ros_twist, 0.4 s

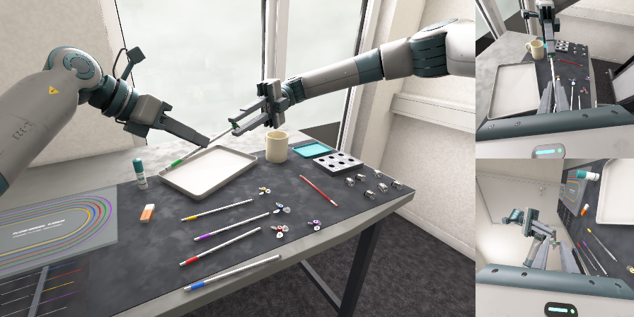R 671 -152 207, -15 97 -19, -5 -20 -98, 26. L 656 -46 199, -3 -79 -62, -97 -12 19, 7. Camera 197 164 409, 74 -49 -46, -57 -82 -3

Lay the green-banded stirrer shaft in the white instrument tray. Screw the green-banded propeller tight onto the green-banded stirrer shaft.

right_twist: {linear: {x: -0.001, y: 0.000, z: 0.002}, angular: {x: 0.02, y: -0.14, z: 0.03}}
right_gripper: {position: 0.043}
left_twist: {linear: {x: 0.000, y: 0.000, z: 0.000}, angular: {x: 0.00, y: 0.00, z: 0.00}}
left_gripper: {position: 0.000}
